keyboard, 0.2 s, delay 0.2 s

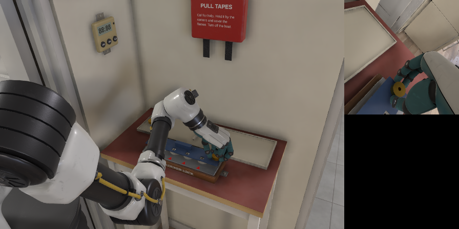R 102 596 664, -1 100 0, 97 1 -24, 22, tips 16 27 125, 24 64 126, 6 63 125, -10 43 56, -22 42 51. Base. Camera 1525, -4 54 84, 100 6 0

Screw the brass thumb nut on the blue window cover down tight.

> q24 z17 thumb 0 -2 0 index 0 1 0 middle 0 3 1 ring 0 -1 6 little 0 -2 5
